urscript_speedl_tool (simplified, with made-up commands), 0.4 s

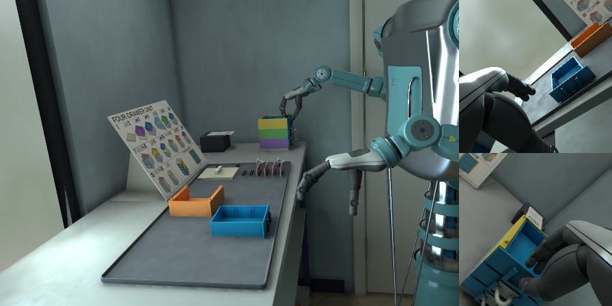R 234 246 1583, -19 98 8, -91 -21 35, 16, tips 15 31 125, 21 62 126, 4 62 125. L 179 302 738, -42 91 1, 91 42 -2, 96, tips 15 12 123, 21 -106 124, 4 -106 125. Base. Camera 1184, -2 23 97, 100 9 0

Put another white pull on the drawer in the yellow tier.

right: speedl(in_tool([0.082, 0.010, -0.093, 0.05, 0.00, -0.04]), a=5)
right: rq_move(254)
right: set_thumb([0.002, 0.039, -0.013])
right: set_index([0.000, -0.024, -0.010])
right: set_middle([0.000, -0.014, -0.005])
left: speedl(in_tool([0.000, 0.000, 0.000, 0.00, 0.00, 0.00]), a=5)
left: rq_move(0)
left: set_thumb([0.000, 0.000, 0.000])
left: set_index([0.000, 0.000, 0.000])
left: set_middle([0.000, 0.000, 0.000])
set_base([0.000, 0.000, 0.000])
